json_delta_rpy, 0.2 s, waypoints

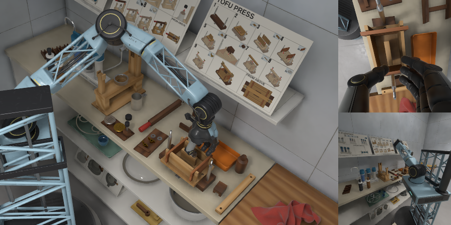R -143 -702 155, 7 -6 -100, 34 -94 8, 28, tips 0 -27 176, 30 25 178, 0 25 178, -30 24 178. Camera -1097 -153 1422, 66 -27 -70, -30 -95 9

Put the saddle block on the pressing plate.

{"arm": {"position": {"x": -41.6, "y": -25.2, "z": 9.7}, "rotation": {"roll": 0.2, "pitch": 1.4, "yaw": -17.0}, "grip": 0.21, "thumb": {"thumb_x": 0.0, "thumb_y": -1.0, "thumb_z": 0.0}, "index": {"index_x": 0.0, "index_y": 1.0, "index_z": 0.0}, "middle": {"middle_x": 0.0, "middle_y": 1.0, "middle_z": 0.0}, "ring": {"ring_x": 0.0, "ring_y": 2.0, "ring_z": 0.0}}}
